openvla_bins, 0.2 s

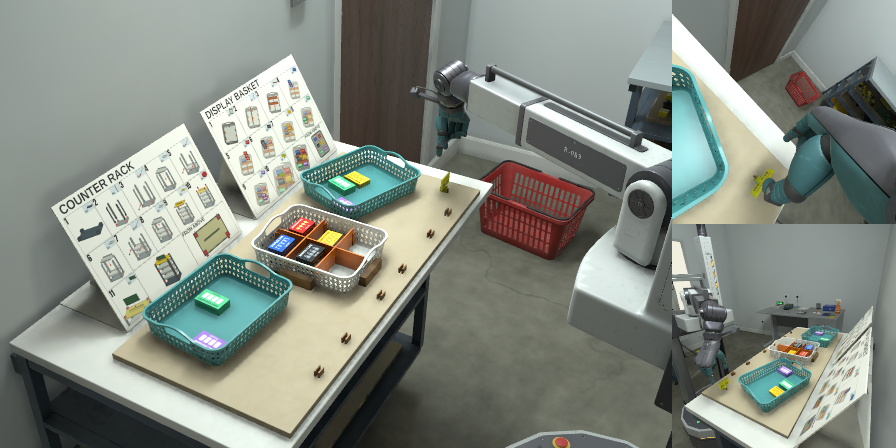R 279 -199 2100, -10 94 34, 32 -30 90, 37, tips 15 9 122, 15 86 123, 6 36 87, -8 31 78, -19 32 70. Base. Camera 1139, 1 -83 -56

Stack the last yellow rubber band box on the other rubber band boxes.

96 126 128 138 95 103 101 128 128 128 128 128 128 128 128 128 128 128 128 128 128 128 128 128 128
